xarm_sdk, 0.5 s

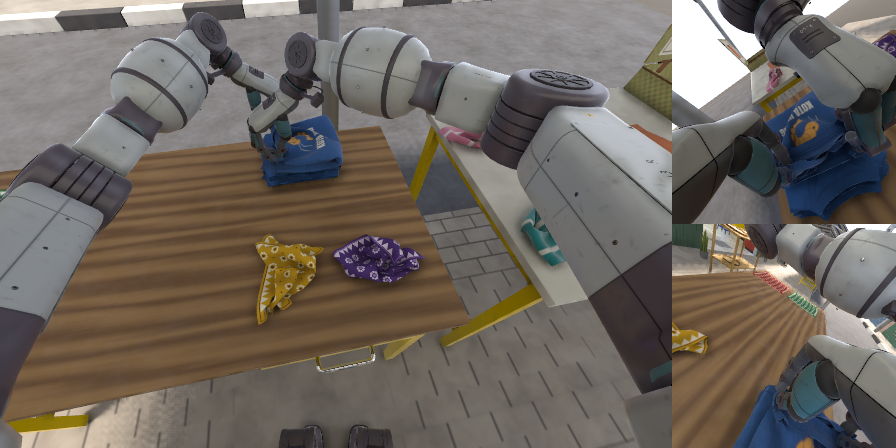R 763 165 915, -1 0 -100, -20 98 0, 0, tips 21 52 151, 30 70 154, 6 67 152. L 900 191 916, 0 0 -100, -19 98 0, 0, tips 23 -52 151, 30 -71 154, 6 -67 154. Base. Head 0 56. Camera 198 -1 1405, 56 0 -83, 0 -100 0
right.set_servo_cartesian([763.0, 164.6, 914.9, 179.9, -0.5, -168.6])
right.set_gripper_position(0)
right.move_thumb(21.5, 51.7, 151.0)
right.move_index(29.7, 69.7, 154.2)
right.move_middle(6.3, 67.3, 152.3)
left.set_servo_cartesian([899.8, 190.7, 915.7, -179.8, 0.1, -169.0])
left.set_gripper_position(0)
left.move_thumb(23.0, -51.8, 151.3)
left.move_index(30.4, -70.6, 154.4)
left.move_middle(5.9, -67.4, 153.5)
base.move(0.0, 0.0, 0.0)
head.move(-0.1, 56.0)

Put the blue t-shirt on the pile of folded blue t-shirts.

right.set_servo_cartesian([762.2, 171.2, 902.3, 179.9, -0.5, -168.6])
right.move_thumb(24.7, 70.7, 143.2)
right.move_index(29.0, 52.3, 147.0)
right.move_middle(6.6, 63.3, 150.3)
left.set_servo_cartesian([899.9, 196.6, 904.2, -180.3, 0.2, -168.5])
left.move_thumb(24.5, -71.1, 142.8)
left.move_index(29.4, -54.4, 148.1)
left.move_middle(6.5, -61.7, 150.6)
